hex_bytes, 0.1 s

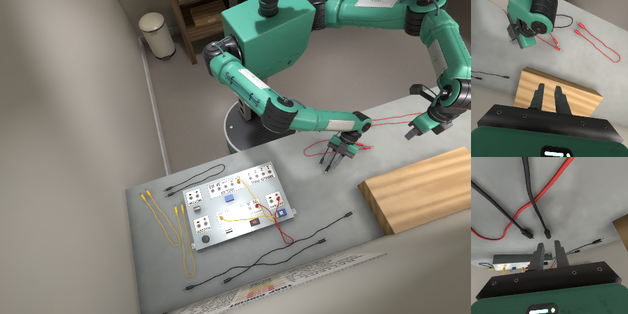R 321 993 364, -41 71 -58, 82 1 -58, 22. L 517 737 369, 0 100 1, 89 0 46, 22. Base. Camera 1033, -9 92 39, 100 10 0

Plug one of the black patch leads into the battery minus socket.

834801835800800800CDB800800800800800800CC2800800800
